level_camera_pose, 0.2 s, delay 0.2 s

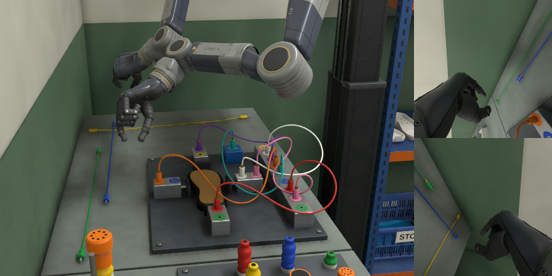R -252 423 1469, -16 76 63, -99 -9 -15, 11, tips 15 28 125, 15 65 125, 7 44 74, -10 40 66, -21 39 59. L -174 423 1050, 0 76 -65, 99 9 10, 11, tips 15 -28 124, 16 -66 126, 6 -43 74, -10 -40 66, -22 -39 60. Base. Camera 593, 0 38 93, 100 0 0
R437606617484576563401491485011t500500500i500500500m500500500r500500500l500500500 L457606513500576435599509510011t500500500i500500500m500500500r500500500l500500500 B500500500

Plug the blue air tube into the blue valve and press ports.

R424616634483566573401490486012 L442616514503567426599510513011r500500499l501499500
